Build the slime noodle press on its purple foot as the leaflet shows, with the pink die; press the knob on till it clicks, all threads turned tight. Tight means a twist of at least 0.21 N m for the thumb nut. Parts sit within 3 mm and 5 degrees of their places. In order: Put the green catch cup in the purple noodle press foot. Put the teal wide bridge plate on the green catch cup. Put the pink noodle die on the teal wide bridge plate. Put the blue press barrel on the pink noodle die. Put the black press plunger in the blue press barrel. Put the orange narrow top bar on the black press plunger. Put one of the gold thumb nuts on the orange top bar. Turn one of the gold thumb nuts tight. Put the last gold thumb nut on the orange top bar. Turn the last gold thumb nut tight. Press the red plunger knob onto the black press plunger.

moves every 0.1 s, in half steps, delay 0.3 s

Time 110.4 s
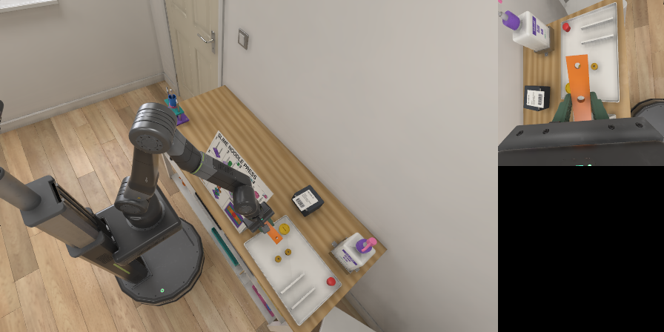C555 R540727342552585492429538441033e441613362

R415460600516494503500
R416464601517494506500
R417470605516494507500
R417474607516494507500
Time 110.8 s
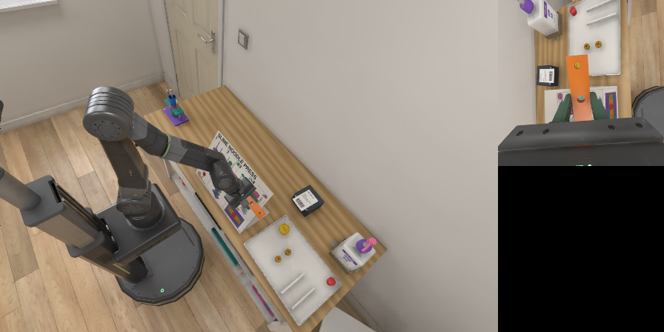C555 R522716363553585500431544442033e416609363

R416478609518494508500
R417484612520492509500
R418490614520492511500
R420494615521492513500
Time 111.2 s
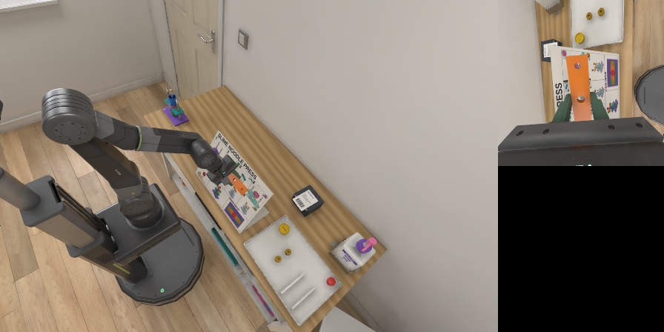C555 R504710385550586512431548445033e399610354

R420498617520492515500
R420504617518492516500
R422508617518492516500
R425512621517492518500
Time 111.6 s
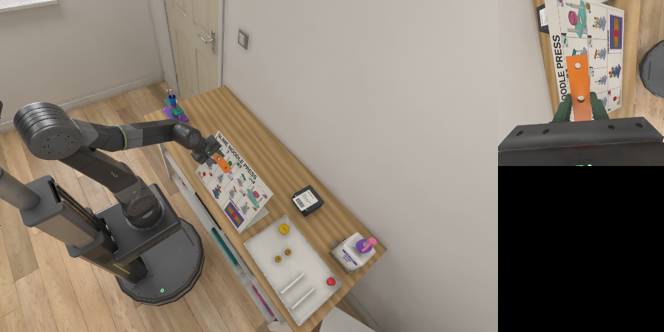C555 R488708407545586525431551449033e397611347

R425514621515494518500
R425514619511494516500
R427512619511492516500
R427514619511494516500
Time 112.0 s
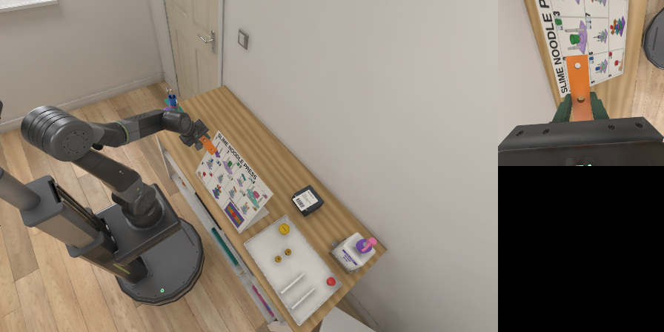C555 R471709432534586539428550452033e404610348

R427514619510494516500
R429514620506494515500
R431514621502496513500
R432516619495496515500
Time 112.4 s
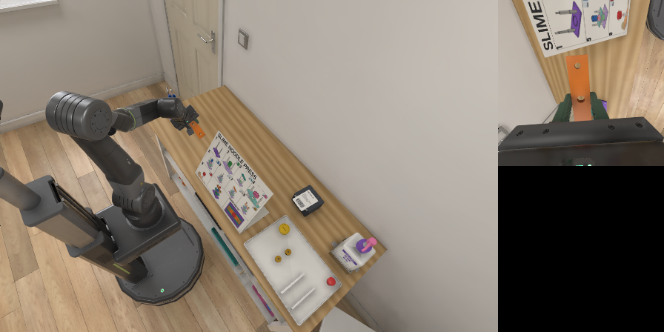C555 R456713457522585547425546453033e411609361

R431518614484496516500
R432518612474498515500
R434518611467498512500
R435518609461498510500
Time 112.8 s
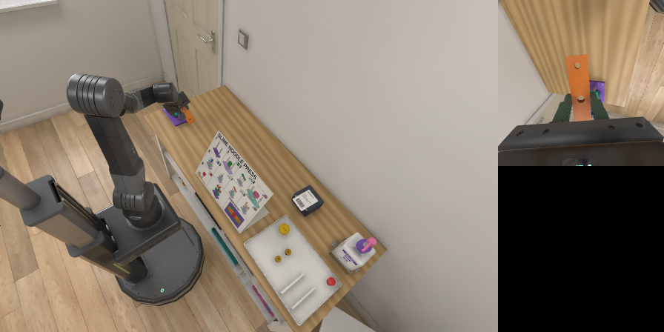C555 R440716483512587548422538451033e412611382

R436518605460498508500
R436516605462498507500
R439514602469500505500
R454520595480500502500
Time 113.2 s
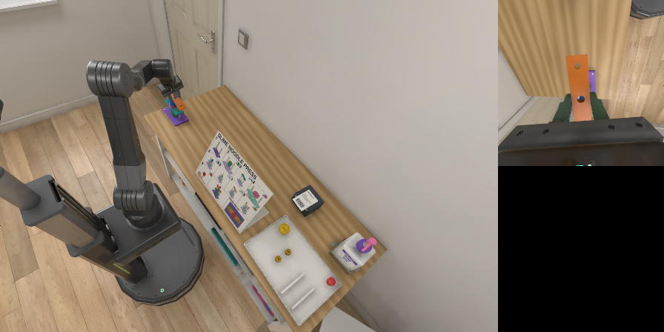C555 R426720507503597526420518443033e410621411

R472528579489500501500
R492536556
R508538534
R510522514
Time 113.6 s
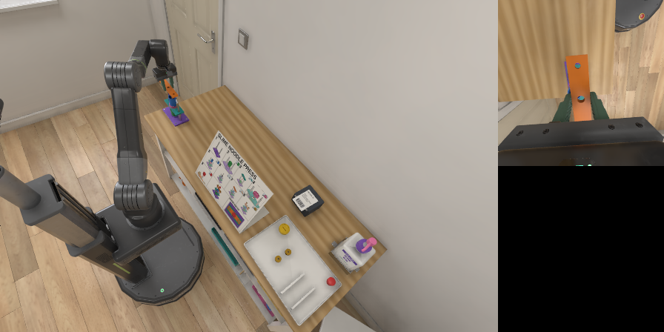C555 R413725532500600501420501441033e404647443

hold
hold
hold
hold
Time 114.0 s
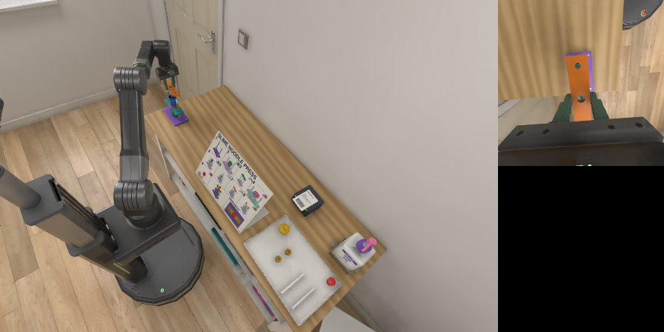C555 R414732539500600500419500441033e404653448

hold
R501498496
R502498494
hold
R501496496
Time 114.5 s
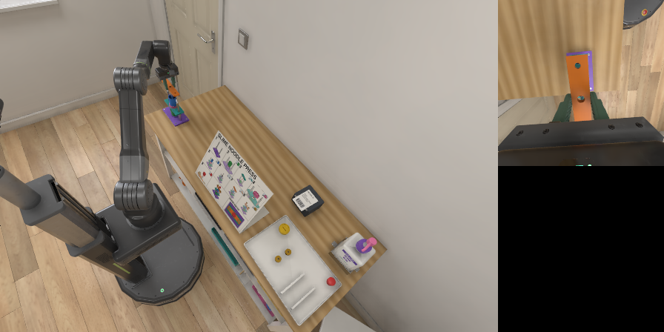C555 R413732539500600500420500441033e404653448

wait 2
R499506497
R499516497
R499522497
R501522498
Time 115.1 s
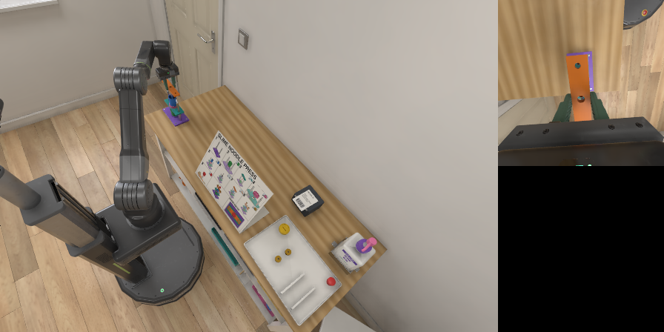C555 R414732539500600500420500441033e404653448

R501522498
R499522496
R499518496
R499516497
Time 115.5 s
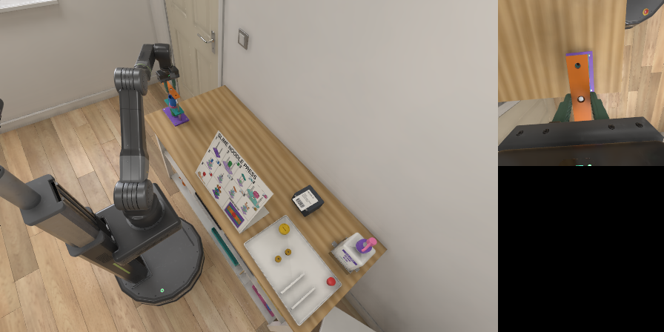C555 R414736539500600500420500441033e404654449

R501520498
R501524498
R501524498
R499520496
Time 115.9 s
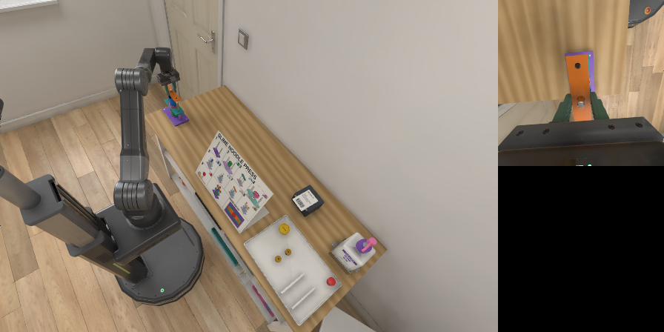C555 R414741539500600500420500441033e404655450

hold
R499500497
hold
hold
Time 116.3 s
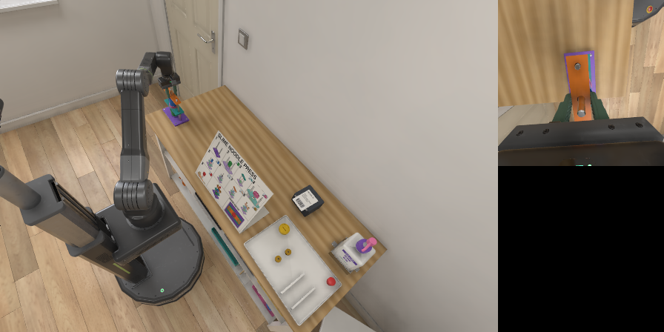C555 R414747539500600500420500441034e404657451

R501498498
hold
hold
hold
R499498497500500500511
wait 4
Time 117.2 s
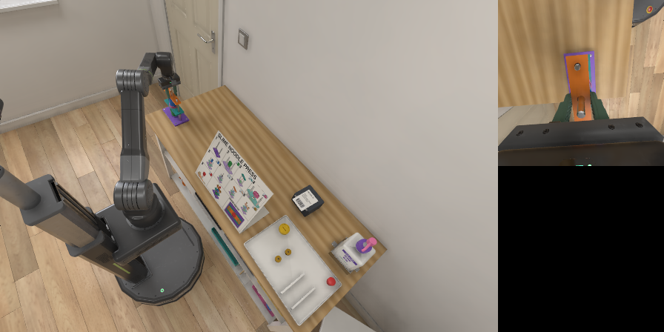C555 R414747539500600500419500441033e404657451

hold
R501474498
R501446496
R504422489
R509414478
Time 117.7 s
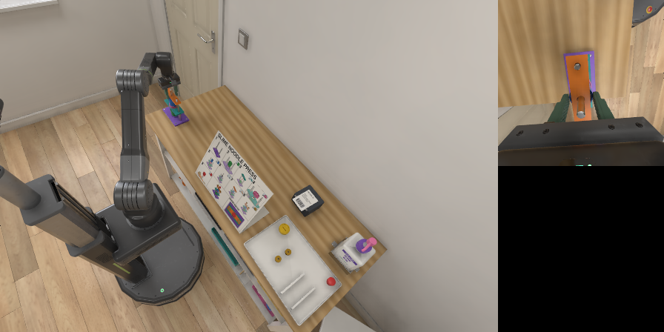C555 R414745539500600500419500441044e404657451

R529424449506498500500
R548442419515496499503
R558454401524496497500
R560462400531498495504
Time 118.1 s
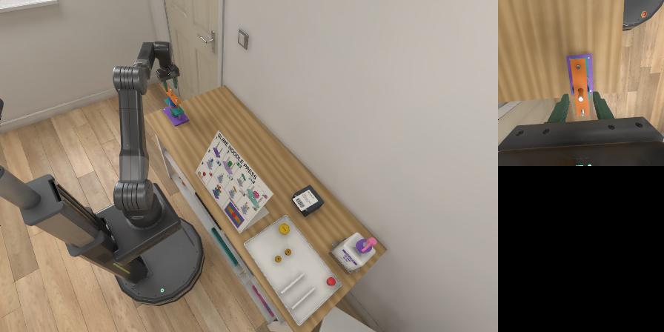C555 R416730536500600501420501440044e405651447

R562466400536498493500
R563468398539496490500
R563470397538498487500
R565472397532498485500
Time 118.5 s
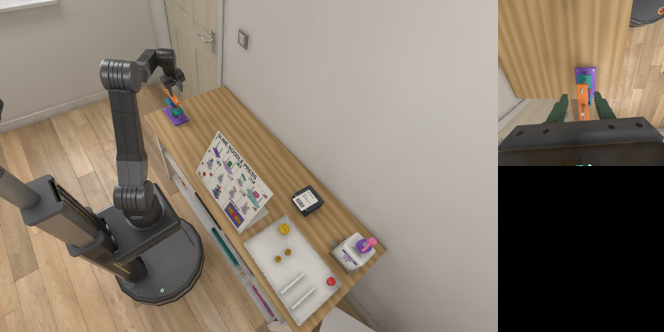C555 R430720512503597525422518440048e411624416

R566476395524498485500
R566480393516500484503
R565482391505502485500
R566486389497502484500
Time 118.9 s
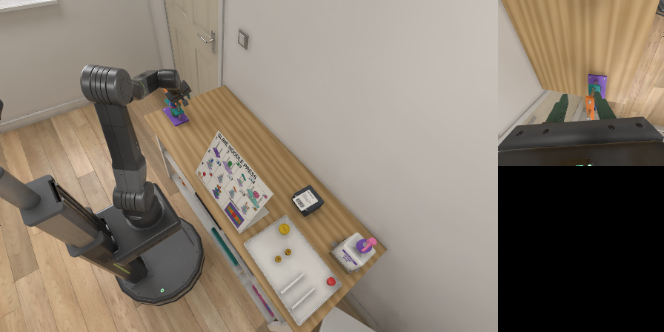C555 R442715493511588546425538445048e413614394

R568490388492502485500
R568492388490502486500
R568494388488502486500
R569496386488502486500
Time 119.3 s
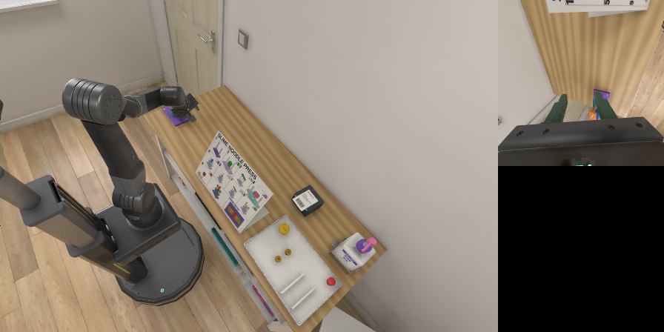C555 R457711469521585549430548447051e413610373

R569500386486504485500
R569502386484504484500
R568502388484504484500
R569504386482504486500
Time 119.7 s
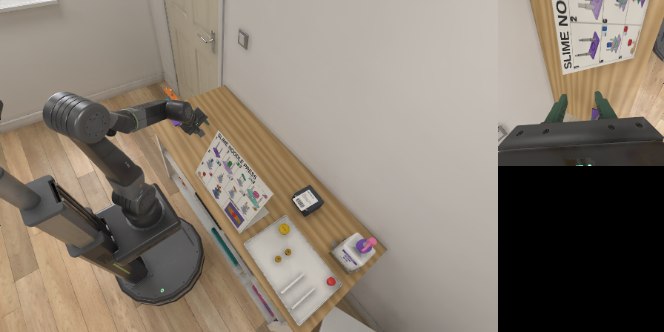C555 R471710444530585543435551444051e409609358

R569506386479504487500
R571506386479504487500
R571506386479504487500
R571506384478506489500
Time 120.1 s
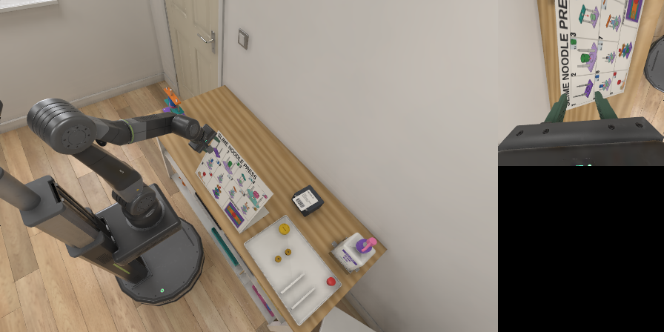C555 R487711416541586530440550438051e402610351

R573510387478506491500
R574514390477504493500
R577520393478502495500
R581526394478502495500
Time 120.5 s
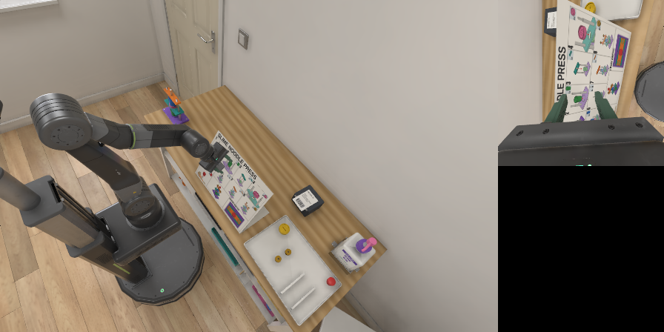C555 R500712394548586518442547434051e401610354

R582532398480502496500
R584536403482500496500
R587544408482500496500
R587550415484500499500
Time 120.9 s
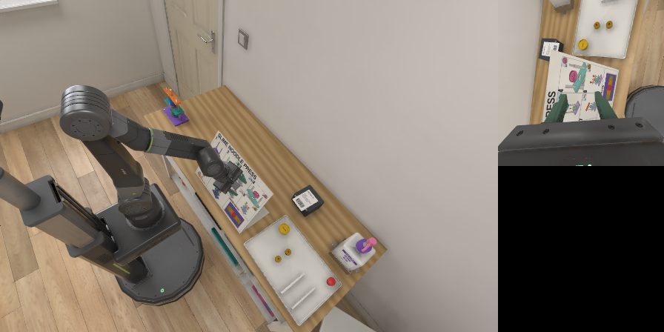C555 R518718368551586504443538427051e417609363

R587556421487498508500
R586562425490496518500
R585570433493496527500
R582576443496494537500
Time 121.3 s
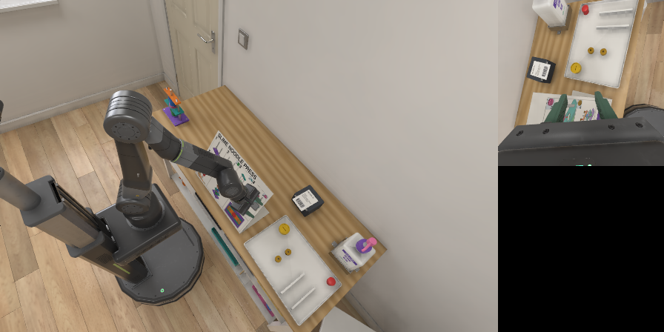C555 R534727352552586496444531423051e436612364

R577580450501494542500
R576580455503492543500
R578582462505492537500
R576584468505492531500
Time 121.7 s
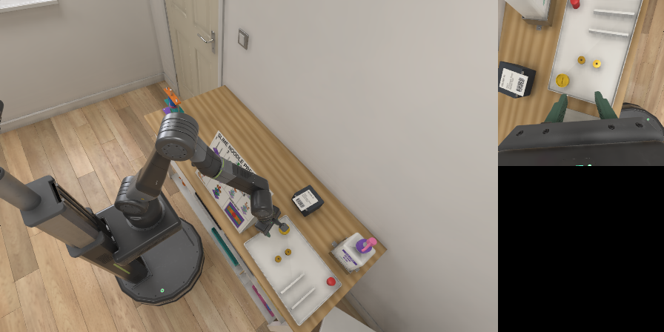C555 R555745336526596496442512420051e472628359

R568584472503492522500
R559580475503494511500
R538570485501496504500
R516556495
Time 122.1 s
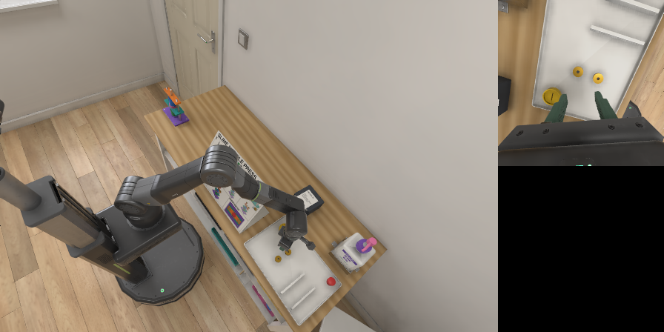C555 R570762329503600499445501416051e492646354

R504528499
R500506500
hold
hold
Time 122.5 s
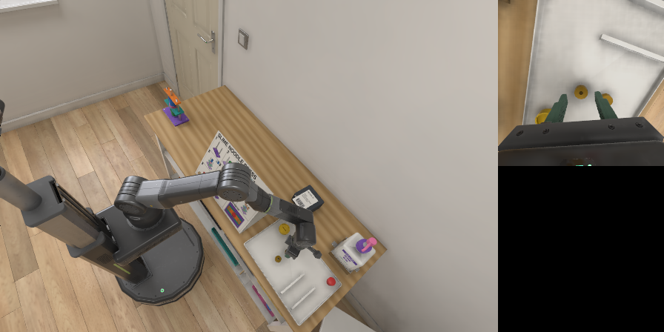C555 R577776326499600500447500415051e505664351

hold
hold
R495498503
hold
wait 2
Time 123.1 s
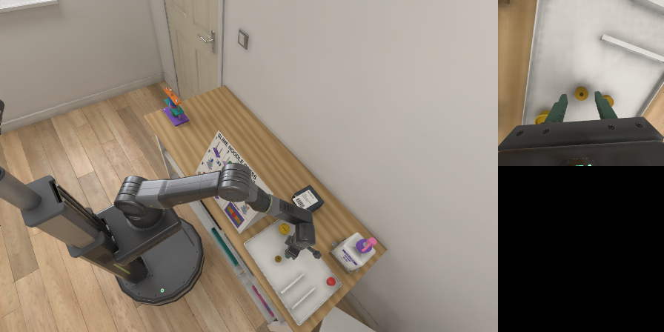C555 R577777327500600500447500415051e505664351

R496514501
R496528501
R496532501
R497526501499500497500
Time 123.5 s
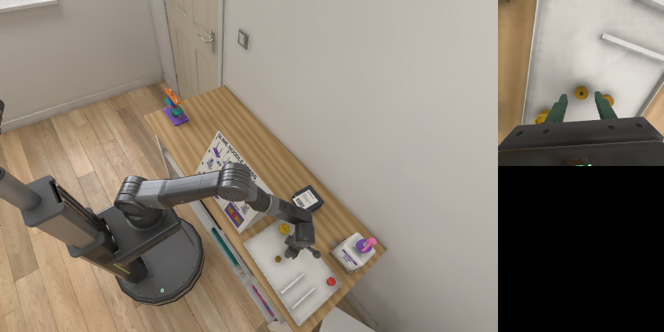C555 R577777327500600500447500415051e505664351

R497514501
hold
hold
R498498499500500500467
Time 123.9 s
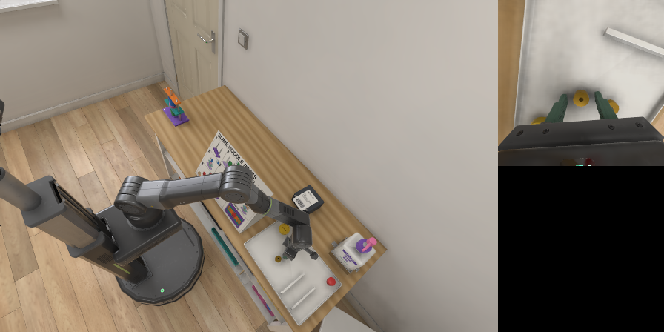C555 R576784327500600500447500415051e507668351

hold
hold
hold
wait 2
R497494501
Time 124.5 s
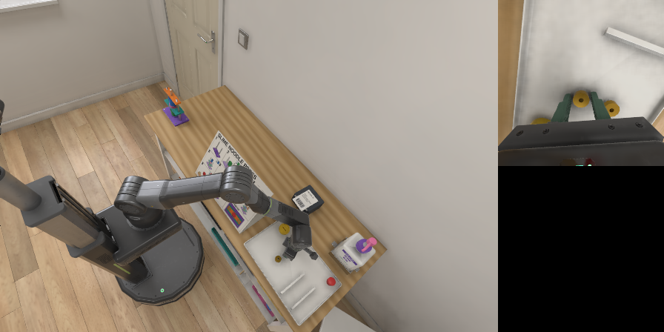C555 R576784327500600500447500415027e507668351

R497476501
R497456501
R497446501
R498448499
R498468499
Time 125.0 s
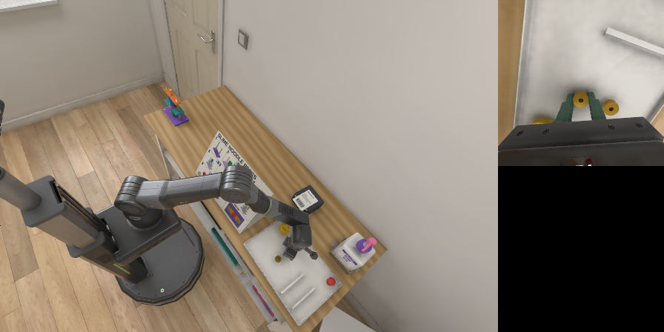C555 R576782327500600500447500415027e506667351

R498488499
hold
hold
R495474503
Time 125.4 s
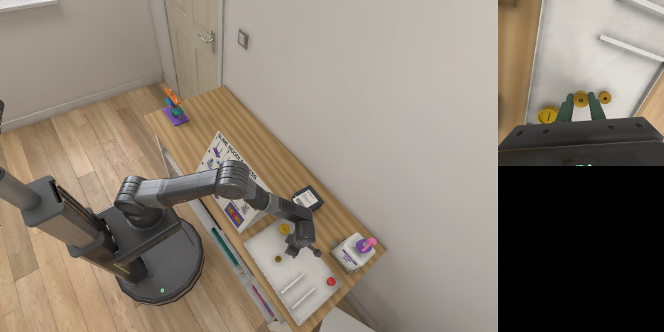C555 R576772327500600500447500415027e503661352

R491448503500498500500
R475422511500492500500
R460410520499484497500
R437410532497476489500
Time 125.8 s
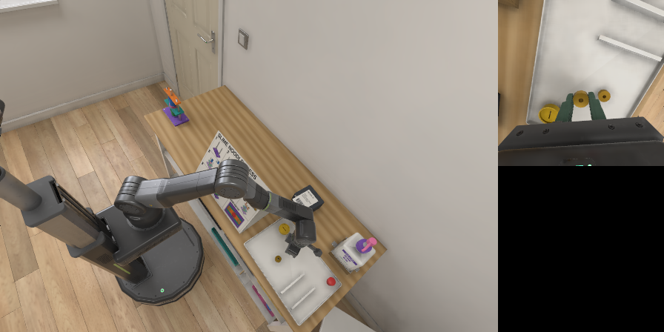C555 R576767327500600500447500415027e501658352

R419420541496470480500
R412428545492466472500
R412434549490464467500
R414440552488466465500
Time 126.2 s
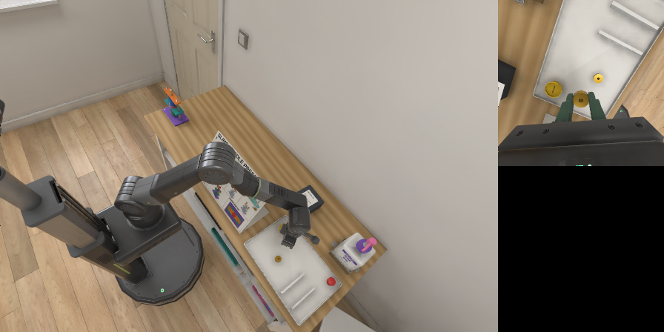C555 R563749334509600498463502407027e484638356

R414444556488466465500
R414446563488466467500
R412448570487464470500
R411452578488464477500
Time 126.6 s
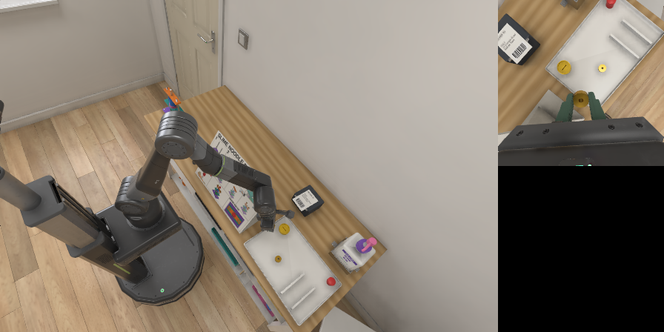C555 R547737343532595496486500401027e464623361

R412458583492464487500
R413466587493464496500
R415472594496464501500
R417476599497464503500
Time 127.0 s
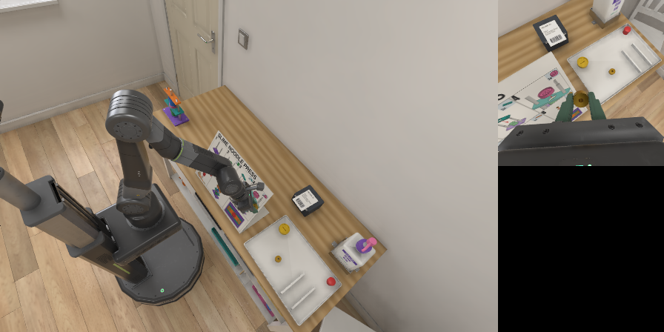C555 R526725362552585500515490402027e430611365

R420482604499464504500
R423488607501464504500
R426492611503466505500
R429496614505468504500
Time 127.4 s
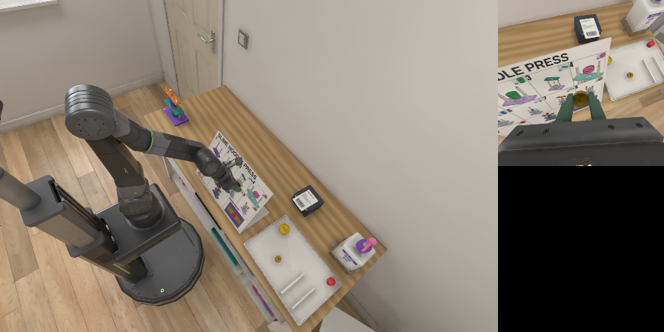C555 R508720383551585511541487410027e411609361

R432502617507468504500
R434504617506470506500
R434506619506472506500
R434508619508474507500
